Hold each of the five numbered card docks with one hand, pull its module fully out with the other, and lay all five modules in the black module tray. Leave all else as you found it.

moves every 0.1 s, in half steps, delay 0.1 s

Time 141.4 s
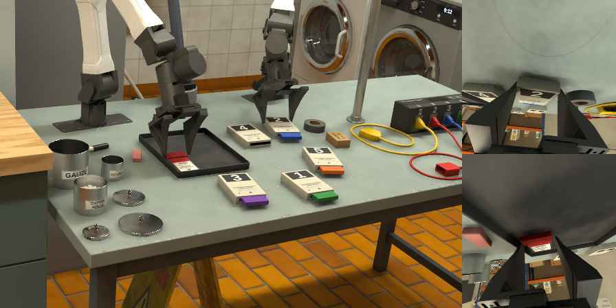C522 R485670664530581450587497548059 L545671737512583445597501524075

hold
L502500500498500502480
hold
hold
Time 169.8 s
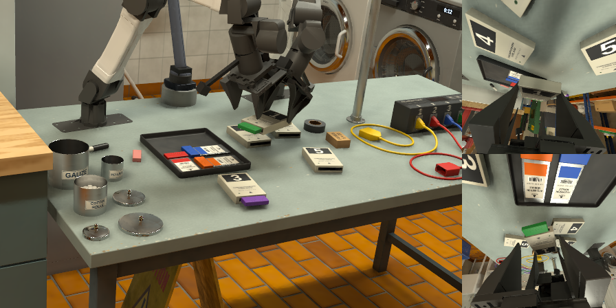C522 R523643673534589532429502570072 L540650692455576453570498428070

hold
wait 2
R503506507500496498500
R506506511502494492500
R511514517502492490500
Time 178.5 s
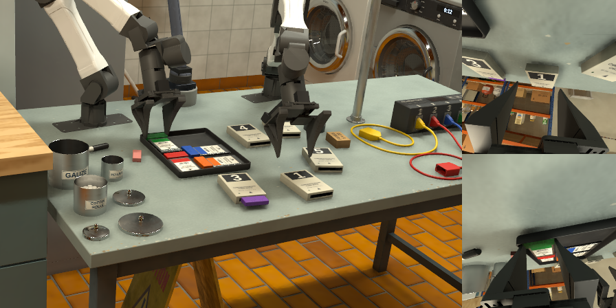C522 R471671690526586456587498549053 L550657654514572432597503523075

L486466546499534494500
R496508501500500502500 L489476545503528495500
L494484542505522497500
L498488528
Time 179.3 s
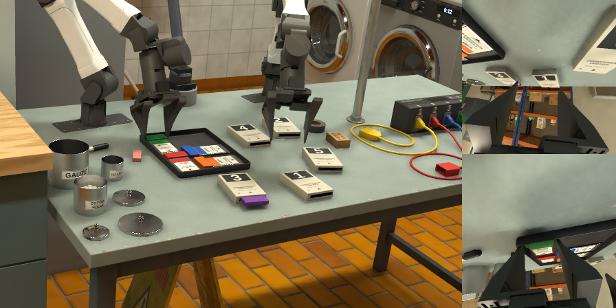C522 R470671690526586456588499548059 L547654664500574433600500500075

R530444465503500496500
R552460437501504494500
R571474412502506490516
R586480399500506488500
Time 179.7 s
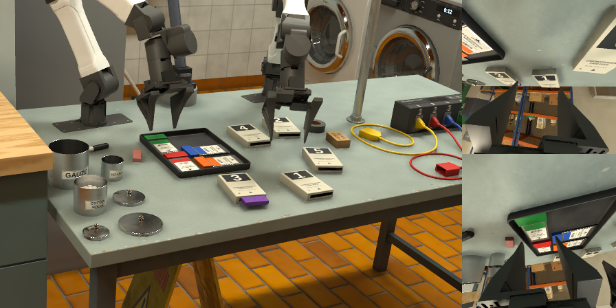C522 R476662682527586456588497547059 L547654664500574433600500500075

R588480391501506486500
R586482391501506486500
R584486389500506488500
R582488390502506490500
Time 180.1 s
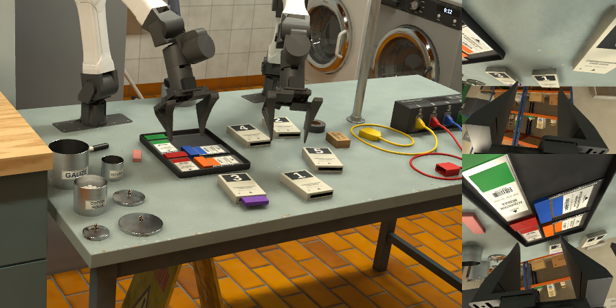C522 R493659661532584456589488543075 L547654664500574433600500500075

R581488392502506490500
R576490399504508491500
R570494406506510491500
R563500421504508491500
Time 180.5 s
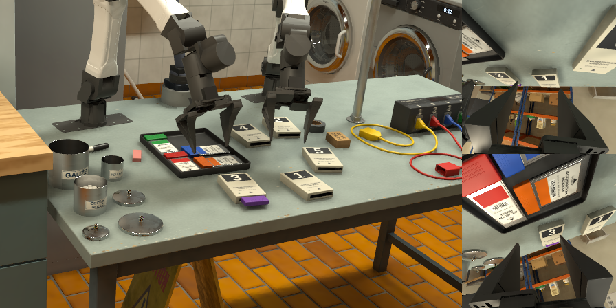C522 R506657644535582456590483539075 L547654664500574433600500500075

R552510443502506492500
R534524474502502498500
R517534497502502502500
R507526504502500502500
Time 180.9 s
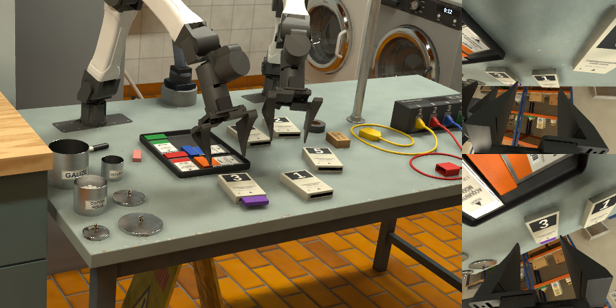C522 R513660636536582456591480537075 L547654664500574433600500500075

hold
R505512503
hold
hold
R503512505
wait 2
R505516505
R509522508
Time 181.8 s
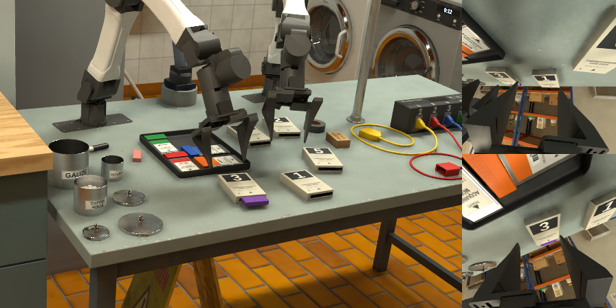C522 R514661636536582455591480537075 L547654664500574433600500500075

R512528511
R514534511
R514536511
R514536511
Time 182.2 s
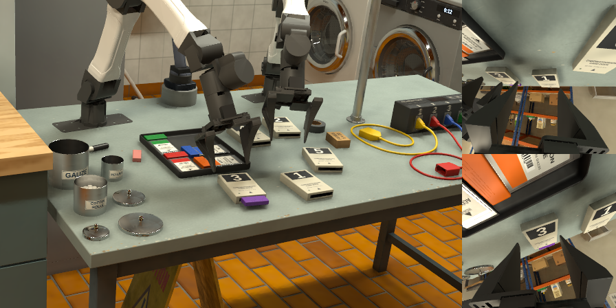C522 R517664637536582456591480537075 L547654664500574433600500500075

R514536511504500503500
R514536509
R518528504500502502500
R523514499494502501500
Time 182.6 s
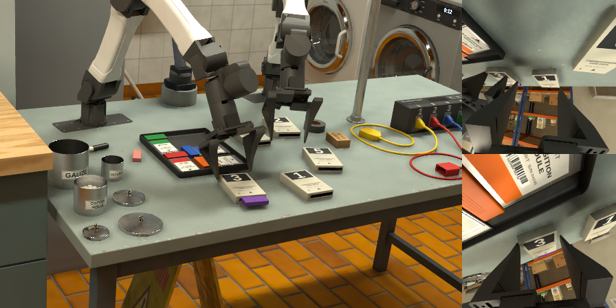C522 R518669639536583457591480537075 L547654664500574433600500500075

R516510499491500513500
R508514502491498525500
R506514501490496527500
R504512503492496521500
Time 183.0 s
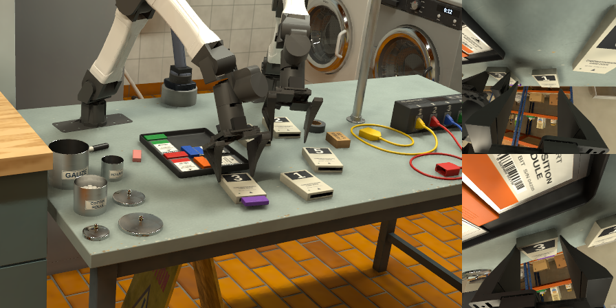C522 R519671639527584453592492537075 L547654664500574433600500500075

R504508501495498513500
hold
hold
R504504501500498502480
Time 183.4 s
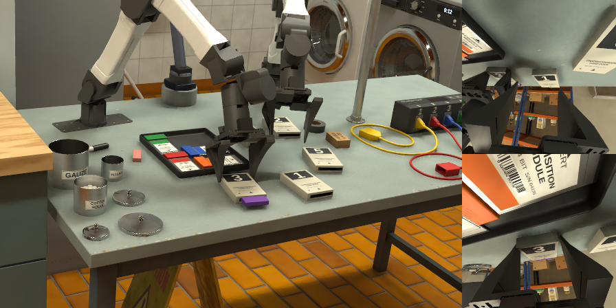C522 R519672639521584451592499538075 L547654664500574433600500500075

hold
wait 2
L499486504500504500500
L486484509500512498500
R504498501 L471480514498520498500
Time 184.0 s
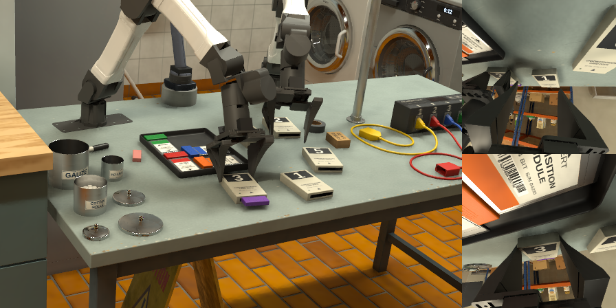C522 R519671639521584451592499538070 L546654664500575433600500500075

R511470496496500497500 L459472520498532498500
R513440495493498493500 L449470528500540498500
R507426504493492493500 L445470532500544498500
R497424514495484493500 L446474536501546496497
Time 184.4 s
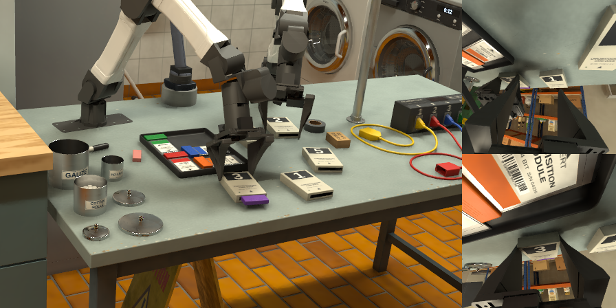C522 R519670639521585451592500538070 L541652667490575435599498483075

R488426518492474488500 L447468532499546496500
R480436518489466485500 L447460528498546498500
R470450528488460487500 L449462528498544498500
R463462531489458492500 L447462528498544498500
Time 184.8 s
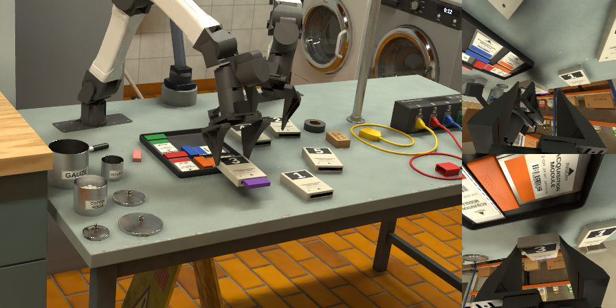C522 R515662643529584454586498551070 L532648672475576440590496457072

R460468537491456492500 L447460528496544497500
R460470537493456493500 L447456528496544497500
R459470541493456494500 L449466530498544498500
R458470545493456494500 L449478530503546496500
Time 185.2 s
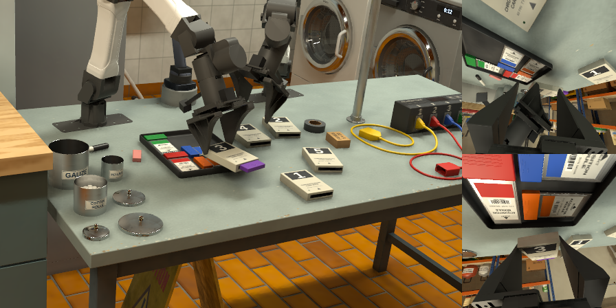C522 R507659652541584464568498573070 L523646677461578450576496435072

R458472546495456495500 L449482530503546496500
R460474547495456493500 L449484528502544498500
R462474545495456493500 L449490530504544499500
R460476547495456493500 L448496532507544497500
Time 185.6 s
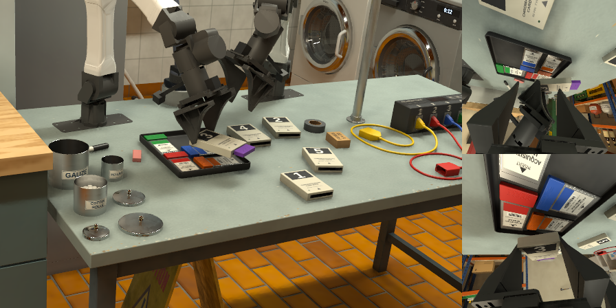C522 R498657662549584476545499589070 L515641683451579463555494417072

R460476547495454493500 L448496532507544497500
R462476547495456493500 L450494533505542497500
R464474548495456493500 L456498526504536499500
R464474548497456493500 L462508517502526500500
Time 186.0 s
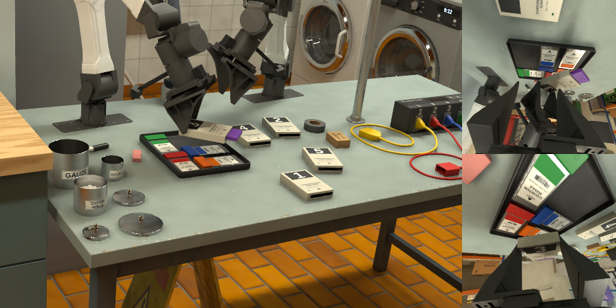C522 R489655672554584491518499598070 L507639689445581479531496405072

R461476549497454493500 L472524508504514501500
R461478549497456493500 L479534504
R466482544497462493500 L485534501
R475486534499470494500
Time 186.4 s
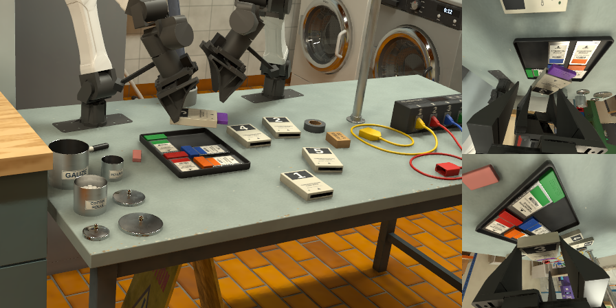C522 R481652681555583506490500599070 L502640691443581485521496402072

R488490518499482494500 L493518503
hold
hold
hold
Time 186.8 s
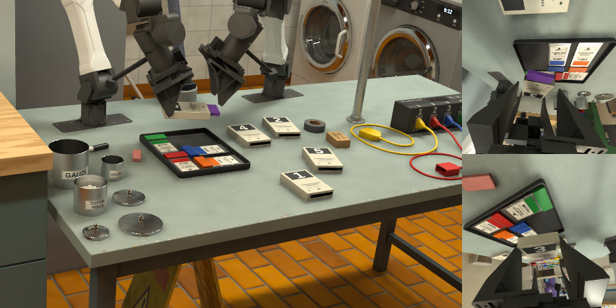C522 R477651685554584512477500597070 L502642691444581485521497402072

hold
L490520500502504500500
L488526498502508502500
L486534497502512502500
L486538497502512502500
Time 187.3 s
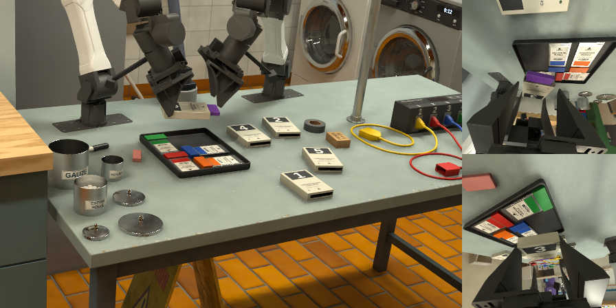C522 R477651685554584512477500597070 L501643690443581486519496402072

L488538498
L488536498502506500500
L488532500
L490528500
